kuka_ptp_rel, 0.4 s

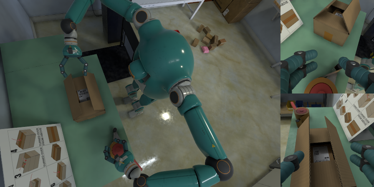R joints 74 77 -59 113 122 -37 42, 479 -93 233, 21 81 -55, 98 -16 12, 80, tips 0 -49 145, 12 48 146, -12 48 146. L joints 22 105 -24 105 155 -52 15, 419 329 208, 25 -74 -62, -91 -40 10, 36, tips 0 28 145, 12 -25 146, -12 -25 146. Torso joints 468. Base. Camera 416 304 931, -31 -23 -92, -90 39 21

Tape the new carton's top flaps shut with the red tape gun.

R: PTP_REL {A1 1.21, A2 0.27, A3 -2.67, A4 2.88, A5 -4.83, A6 5.50, A7 7.15}
R: GRIP(80.1)
L: PTP_REL {A1 -13.05, A2 2.69, A3 8.10, A4 -2.62, A5 7.08, A6 -1.88, A7 -9.51}
L: GRIP(42.2)
L: SET_thumb({thumb_x 0.0, thumb_y 8.5, thumb_z 2.7})
L: SET_index({index_x 0.0, index_y -8.6, index_z 1.7})
L: SET_middle({middle_x 0.0, middle_y -8.2, middle_z 1.7})
